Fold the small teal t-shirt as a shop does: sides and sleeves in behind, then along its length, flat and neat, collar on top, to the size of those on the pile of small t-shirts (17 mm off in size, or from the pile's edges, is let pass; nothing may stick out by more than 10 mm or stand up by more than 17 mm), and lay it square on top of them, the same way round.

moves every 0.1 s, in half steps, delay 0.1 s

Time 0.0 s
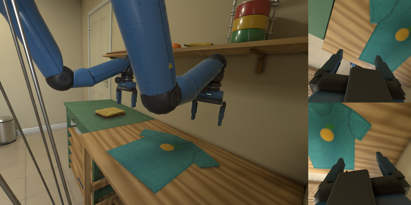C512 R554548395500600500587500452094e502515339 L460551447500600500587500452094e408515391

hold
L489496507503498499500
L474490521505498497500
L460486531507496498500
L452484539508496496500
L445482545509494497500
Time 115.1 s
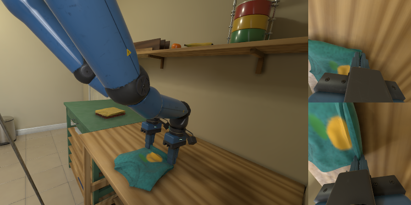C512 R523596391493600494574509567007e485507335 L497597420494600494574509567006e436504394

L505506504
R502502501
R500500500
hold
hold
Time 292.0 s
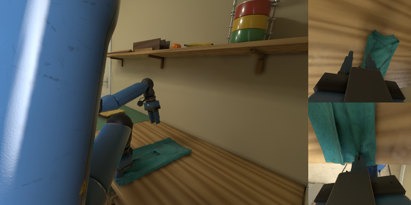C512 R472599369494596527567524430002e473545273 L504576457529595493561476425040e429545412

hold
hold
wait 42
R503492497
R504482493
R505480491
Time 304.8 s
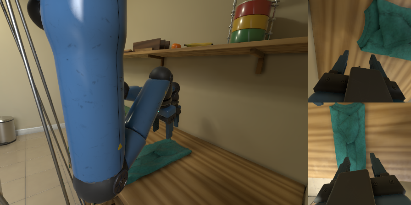C512 R512564391512596525578506438060e477551315 L529581457506599492426499433062e457526421

R539522528492474491500 L500500500
R537522527492474491500
R536520526495474490500
R536518526497474491500
R534516526496474492500
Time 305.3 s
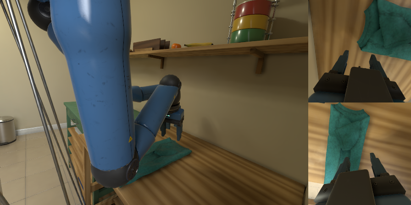C512 R523570399515596523591496459060e482550323 L529581457506599492426499433062e457526421

R533516528496474494503
R533516528497472495500
R534514526497472495500
R532514525497472495500
R529512526499472497500
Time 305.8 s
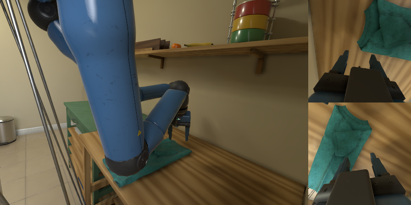C512 R532574406513596523598490485063e487548329 L529581457506599492426499433062e457526421

R529510526498472499500
R529510526498472499500
R527510526498472499500
R528508524496472501500
R527508526496472501500
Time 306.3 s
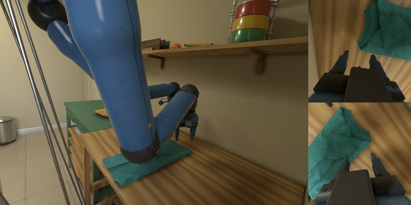C512 R540577414506597523599490513063e494545337 L529581457506599492426499433062e457526421

R527508526496470501500
R525508525496470501500
R526508523496472501500
R526506523494472500500
R524506525493470502500
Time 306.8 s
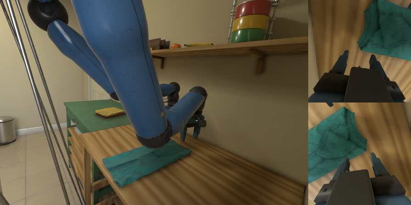C512 R547580421499598519591493541063e502539346 L529581457506599492426499433062e457526421

R522504524493470502500
R522504524491470501500
R524504525489470501500
R520502523491474501500
R512500514495484503500
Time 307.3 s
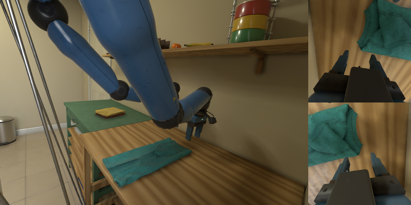C512 R554581428493599509576499565063e510528358 L529581457506599492426499433062e457526421

R503500503497494501500
hold
R499498497
hold
hold
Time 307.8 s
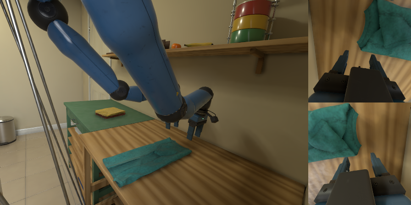C512 R554581428492599508574500567063e511527359 L529581457506599492426499433062e457526421

R501518498499502497497 L498518499502502501497
R501536496497504497495 L499536497504504501500
R500542494497504497500 L499542496504504501500
R499538496499504497500 L501538498
R497534495499502497495 L501534498501502503495
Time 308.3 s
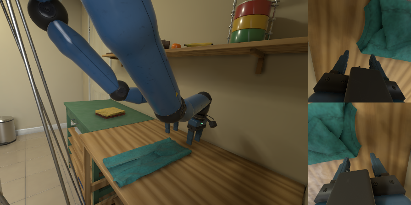C512 R554590427495600506576500565058e511527359 L529590456505600494424500435059e457526420

R499530496 L500530500
R501528498500502500500 L500528500
R500524500 L500524500
R500522500500500500500 L500522500
R500520500 L500520500
